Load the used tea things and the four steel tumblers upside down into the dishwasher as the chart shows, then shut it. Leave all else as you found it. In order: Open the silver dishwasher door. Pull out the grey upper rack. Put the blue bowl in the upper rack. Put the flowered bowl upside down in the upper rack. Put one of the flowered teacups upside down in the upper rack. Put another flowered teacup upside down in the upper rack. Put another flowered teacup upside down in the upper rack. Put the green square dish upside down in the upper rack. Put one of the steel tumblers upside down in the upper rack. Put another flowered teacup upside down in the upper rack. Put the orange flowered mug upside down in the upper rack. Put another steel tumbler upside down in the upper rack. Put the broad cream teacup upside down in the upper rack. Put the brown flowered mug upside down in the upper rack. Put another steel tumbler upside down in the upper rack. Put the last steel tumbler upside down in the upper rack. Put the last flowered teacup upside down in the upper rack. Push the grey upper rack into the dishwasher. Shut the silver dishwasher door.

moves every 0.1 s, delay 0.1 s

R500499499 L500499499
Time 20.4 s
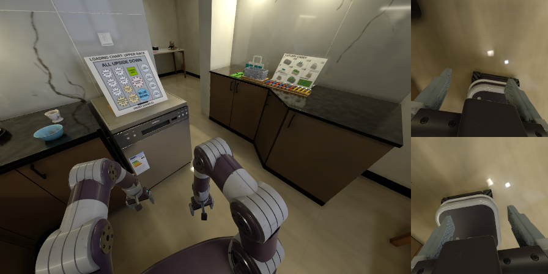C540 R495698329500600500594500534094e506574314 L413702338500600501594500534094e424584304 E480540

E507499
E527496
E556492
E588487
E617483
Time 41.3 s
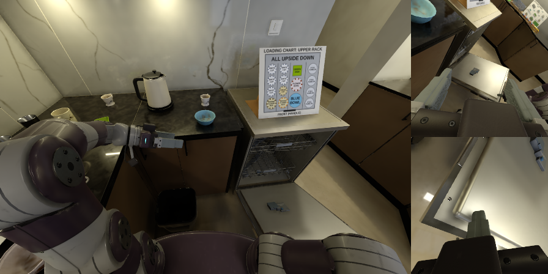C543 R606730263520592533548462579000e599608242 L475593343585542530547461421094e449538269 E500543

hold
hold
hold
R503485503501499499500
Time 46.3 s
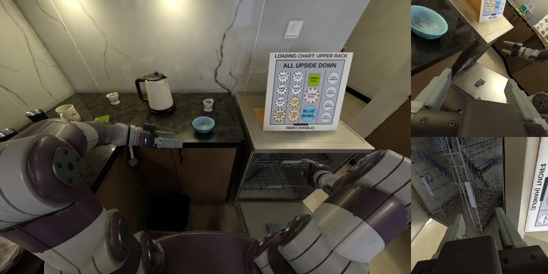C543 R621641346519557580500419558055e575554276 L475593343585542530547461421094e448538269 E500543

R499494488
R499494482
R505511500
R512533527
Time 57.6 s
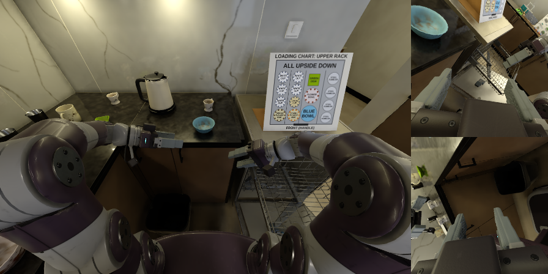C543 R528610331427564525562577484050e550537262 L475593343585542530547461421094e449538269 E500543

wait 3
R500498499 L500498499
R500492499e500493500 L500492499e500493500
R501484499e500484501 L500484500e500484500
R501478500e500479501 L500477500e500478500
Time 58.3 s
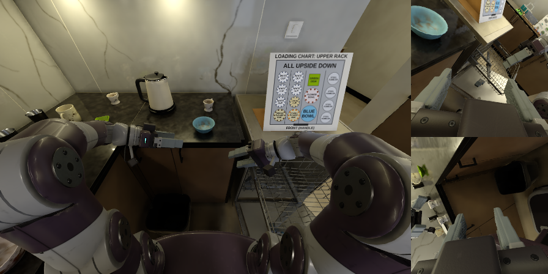C543 R528609331427564525562577484050e550537262 L475593342585542530547460421094e449538269 E500543

R500473500e499478498 L500473499e501478498
R499473499e499478498 L500473499e501478498
R500477499e500479500 L500477499e500479500
R500478499e500479500 L501478500e500479500
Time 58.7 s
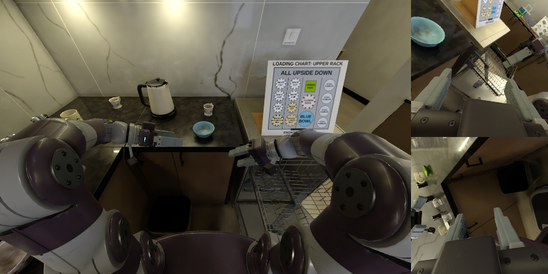C543 R528608332427564525562577484050e549537261 L475591343585542531548461421094e449538268 E500543

R500479499e500479501 L500479500e500479500
R500479499e500479501 L500478499e500479500
R500479500e500479501 L500479499e500479500
R500480500e500480501 L500480499e500479501
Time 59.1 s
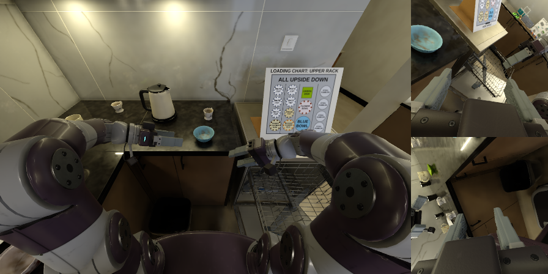C543 R528608331427564525562577484050e549537261 L475591343585542530547461421094e449538268 E500543

R500484499e501480503 L500485500e499479503
Re501486503 L500492500e499486503
hold
hold
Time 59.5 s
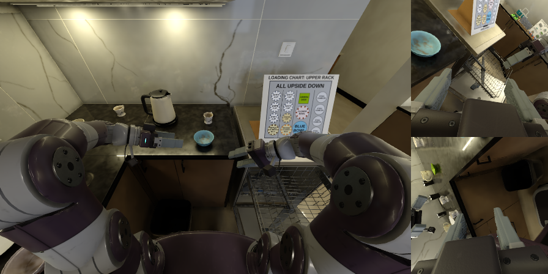C543 R528610331427564525562577484050e550537262 L475593343585542530547461421094e449538269 E500543

R500498500
hold
hold
L501502500505506503500
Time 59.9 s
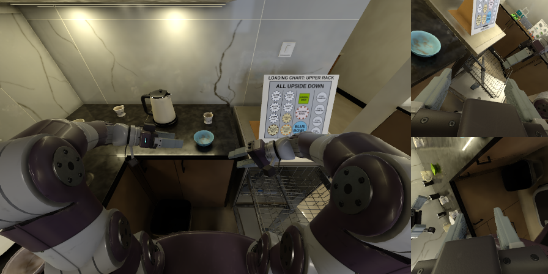C543 R528610331427564525562577484050e550537262 L475593343585542530547461421094e449538269 E500543

L501506502511513507493
L500510504516518510500
L499512505517520510492
L499512506518520510500
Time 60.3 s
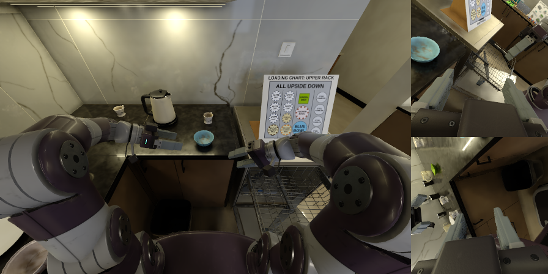C543 R528610332427564525562577484050e550537262 L475596344586546523537476410087e447539274 E500543

L498511507518520510490
L497511508519520510500
L496512510519520510490
L496512512519520510500
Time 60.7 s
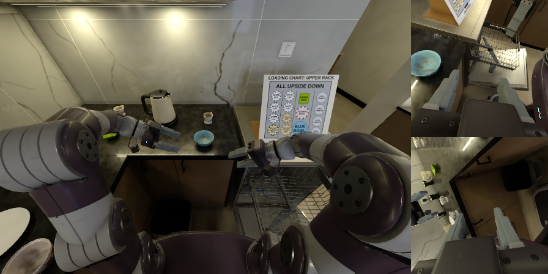C543 R528610331427564525562577484050e550537262 L474601347583554510509505401069e445541282 E500543

L495512513519520509491
L495512515519520509500
L495512517519520509494
L495511519519520509500
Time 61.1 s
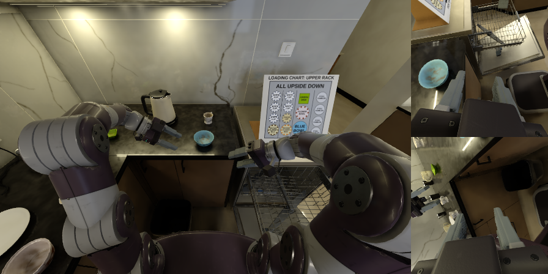C543 R528610331427564525562577484050e550537262 L472607353577564502477531408050e444544290 E500543

L495511521520520508496
L496512523520520508500
L496512524520520508500
L497511526520520508500
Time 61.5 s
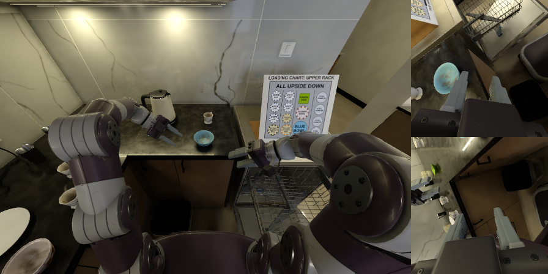C543 R528610331427564525562577484050e550537262 L470612362569573499447550431040e444549299 E500543

L498511528520520507500
L500511530520519507500
L501511531521520507500
L502511533521520506500
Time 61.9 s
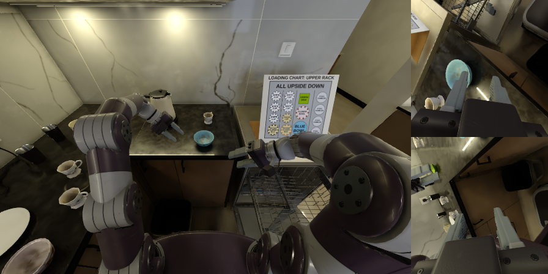C543 R528610331427564525562577484050e550537262 L469616372561579501427557462040e445554307 E500543

L503511534521520506500
L505511535521520506500
L507510535521519505500
L510511536521520504500
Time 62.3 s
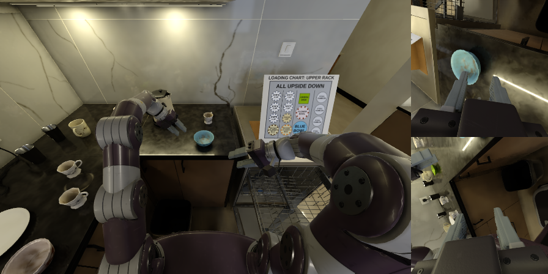C543 R528610331427564525562577484050e550537262 L470622388554584508416553508040e447562316 E500543

L512512536521519504500
L517520529516514503500
L521529520509507502500
L518524510
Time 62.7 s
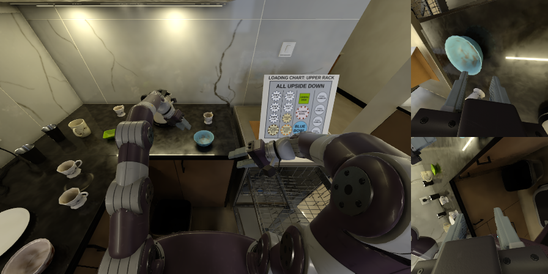C543 R528610331427564525562577484050e550537261 L475628402552584516420541543040e449573324 E500543

L508510503502500500500
hold
hold
L505511503500499499500
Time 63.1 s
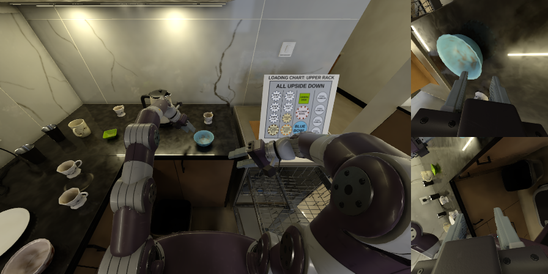C543 R528610331427564525562577484050e550537261 L480635405552584518421539547040e451576327 E500543

L511523507
L514527508
L513522506
L511517503501499500500
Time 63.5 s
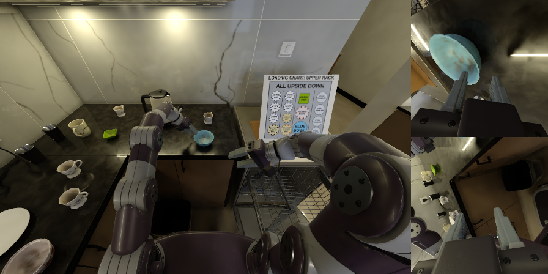C543 R528610331427564525562577484050e550537261 L483642408552583518421540546040e453582329 E500543

L509513502
L505507500
hold
L500499499
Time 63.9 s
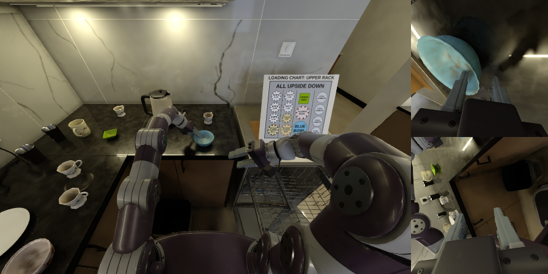C543 R528610331427564525562577484050e550537262 L487648409552583519420539546040e455585331 E500543

L500498499500500500460
L500499499
hold
hold
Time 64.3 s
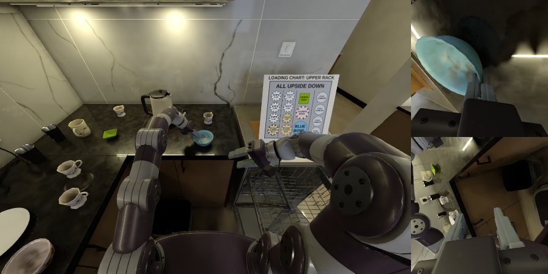C543 R528610331427564525562577484050e550537262 L487648409552583519420539546005e455585331 E500543

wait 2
R499501500500502500500 L499494485
R499503501499503500500 L499488470
R499504500499504500500 L499483460
R499505500499504499500 L499483457
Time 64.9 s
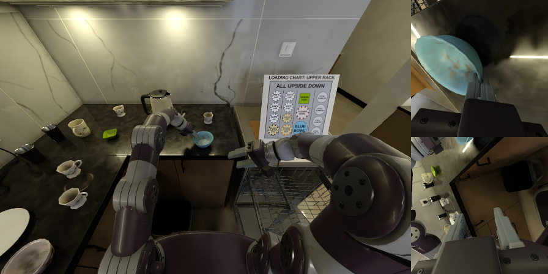C543 R528610332428564526561577482050e550537261 L487646403552583520420539546005e455577326 E500543

R499505501499505499500 L499482453
R499505502498505499500 L500481449
R499504501498505500500 L504478447
R499505501499504499500 L509476446498503501500
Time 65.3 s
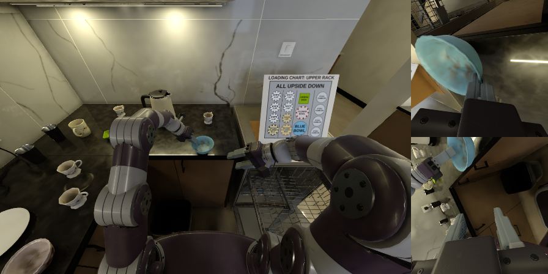C543 R527613333430565529561576477050e549537261 L487641387552583520420539546005e455559312 E500543

R500505501499504499500 L518474448498504502500
R500505501499505499500 L525474452498505503500
R500504501499505500500 L526474454498505503500
R500503501499504499500 L522475458498505503500
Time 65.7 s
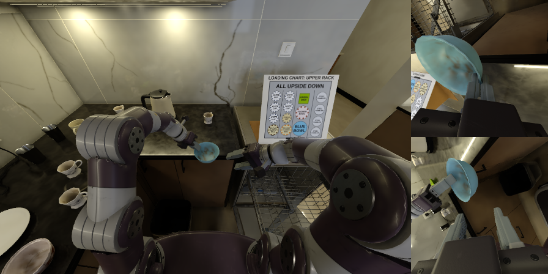C543 R527615334432566532560575472050e549538261 L492631366551584518421538548005e458547294 E500543

R500502500 L512484473
L504493489499502500500
hold
hold
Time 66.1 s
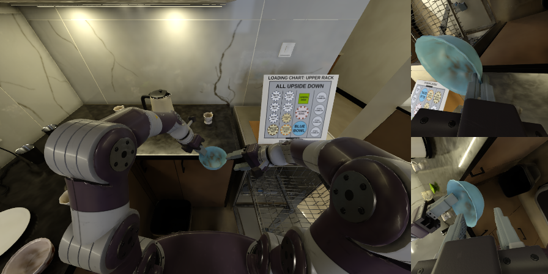C543 R527616334434567534559574468050e549538261 L499623352549586514422536552005e459542285 E500543

hold
hold
R500499498
R499499498 L501499499
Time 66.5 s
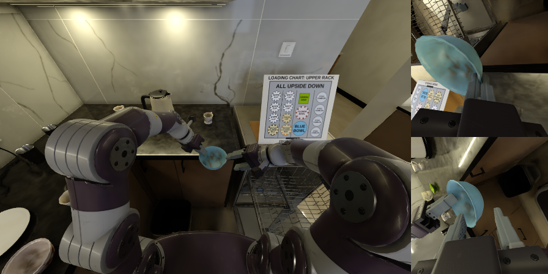C543 R527616334434567534559574468050e549538261 L499623352549586513422536552005e459543285 E500543

hold
hold
R500499499
hold
R494506503
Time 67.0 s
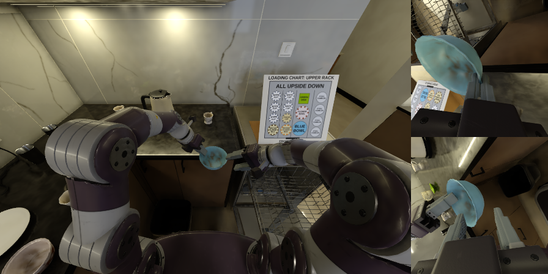C543 R527616334434567534559574468050e549538261 L500623352549586513422536552005e459542285 E500543

R484519509500501501500
R477528513
R474530514
R476526512
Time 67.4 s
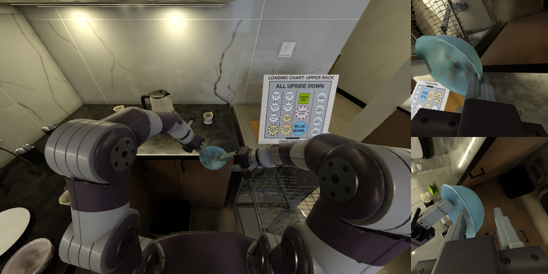C543 R520625338434567534558574467050e550539267 L500623352549586513422536552005e459542284 E500543

R481520508
R488511504
R495504501 L500498499
R498501499500500500500
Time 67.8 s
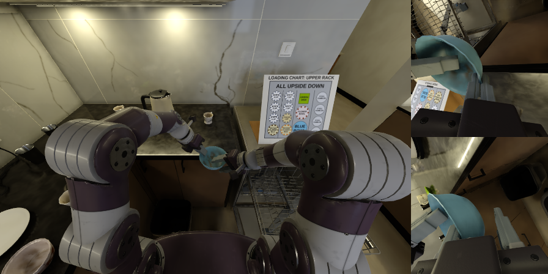C543 R513632342434567534558574467050e549541277 L500623352549586513422536552005e459542284 E500543

R500500499
R500499499500500500460
R500499499500500500460
R500499499500500500464
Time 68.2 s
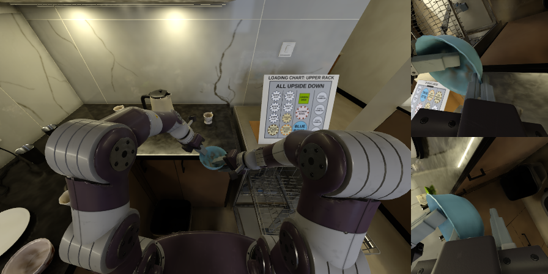C543 R513632342434567534558574467036e549541277 L500623352549586513422536552005e459542284 E500543

hold
hold
hold
L500499499500500500500
hold
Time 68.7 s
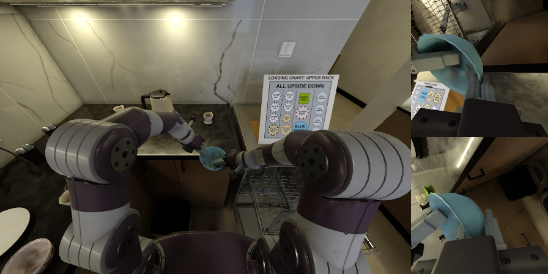C543 R513632342434568534559574467021e549541277 L500623352548587514422535552006e459542284 E500543

hold
hold
L500499499500500500500
hold
hold
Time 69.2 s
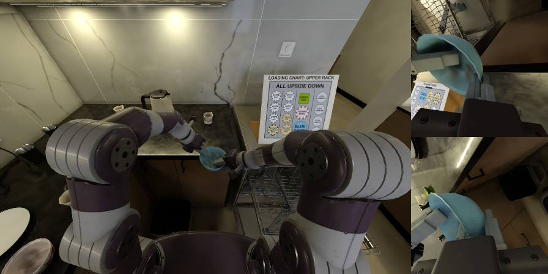C543 R513632342434568534559574467021e549541277 L500624352547587514422534552005e459542284 E500543

hold
L500499499500500500500
hold
hold
hold
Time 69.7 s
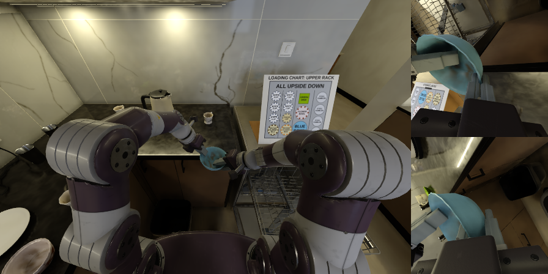C543 R513632342434567534559574467021e549541277 L500624352547587514422533552005e459542284 E500543

L499499499500500499539
hold
hold
hold
L499497499
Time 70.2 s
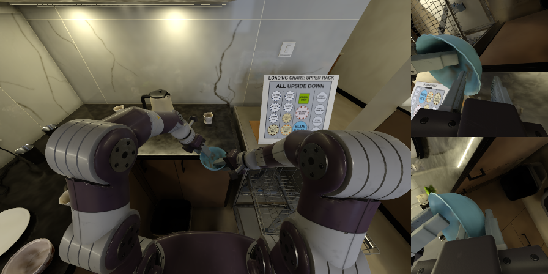C543 R513632342434567534558574467021e549541277 L500624352547587514422534552044e459542284 E500543

L487483498499499498500
R500498499500501500500 L472468499499498497500
R507489496502503503500 L455473508501496498500
R515480494505507508500 L444489518502495500500
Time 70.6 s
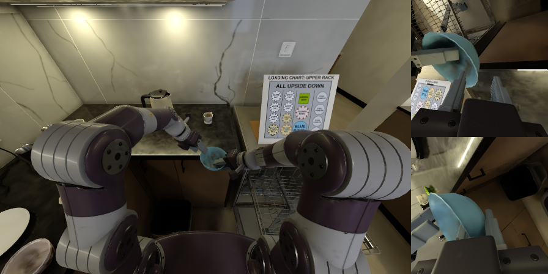C543 R513632342434567534558574467021e549541277 L496619352549586514422536551044e457541281 E500543

R521483503510514508500 L439502523502493500500
R526491515513520505500 L437507523502492500500
R536499520513523497500 L436508521503492501500
R547501519512524489500 L436508519503492501500
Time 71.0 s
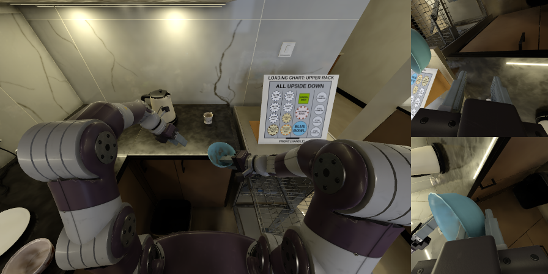C543 R521626344436555554545583468021e551541271 L470615361549585521418536545044e450542285 E500543

R556503514510522482500 L435508516502492501500
R561504510507521478500e498500485 L433508513502491501500
R563505506503519475500e498499489 L433508510502491501500
R564505502499517473500e499499492 L432508506502491500497
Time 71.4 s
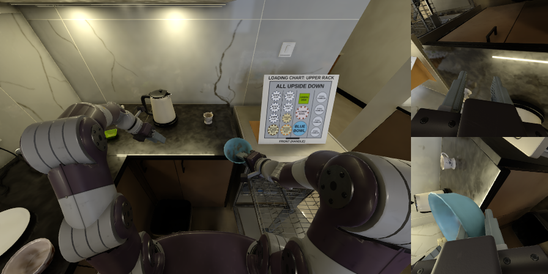C543 R540627350463555575550580466021e550541265 L447618367546584528414535537044e440546292 E500543

R565505497497515472500e499499496 L432507502502491501497
R565505493495514472500e501501499 L433506499501491501500
R565506489492512472500e503501503 L433505495501491501500
R564507485490511472500e505500509 L433505490501491501500
